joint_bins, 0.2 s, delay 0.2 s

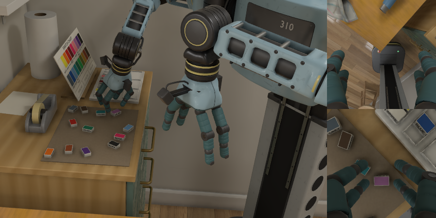R joints 91 91 -117 131 -123 81 37, 329 -407 839, 4 -30 -95, -99 -15 0, 40, tips 19 -29 131, 19 28 131, -19 29 131, -19 -29 131. L joints 96 35 -84 106 -82 98 -18, 431 93 1027, 0 0 -100, 0 -100 0, 112, tips 19 66 131, 19 -66 131, -19 -66 131, -19 66 131. Torso joints 685. Base. Camera 872 551 1446, -54 -68 -49, -80 59 6

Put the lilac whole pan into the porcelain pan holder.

127 128 128 128 127 127 129 93 128 128 128 128 128 128 128 128 128 128 128 128 128 128 128 128 128 128 128 255 128 128 128 128 128 128 128 128 128 128 128 128 128 128 128 128
